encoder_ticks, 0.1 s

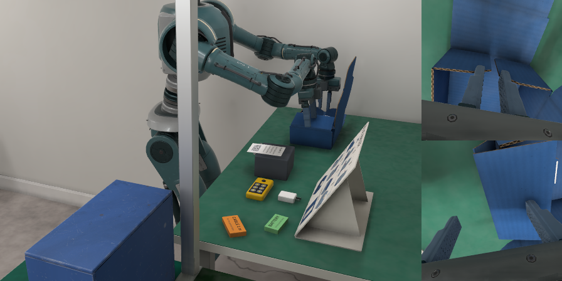R joints 69 12 -81 93 59 -95 90, 451 4 118, 17 -4 -99, 23 97 0, 90. L joints 53 41 -56 86 62 -94 -67, 509 257 86, 2 0 -100, 97 -22 2, 21. Torso joints 438. Base. Camera 382 -1747 753, -15 91 -39, 99 17 0
2829,2188,1124,3105,2725,967,3078,90,2653,2512,1411,3028,2753,974,1283,21,438,0,0,2048

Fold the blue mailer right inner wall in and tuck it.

2820,2140,1115,3039,2709,986,3067,90,2645,2509,1406,3017,2750,982,1278,22,437,0,0,2048
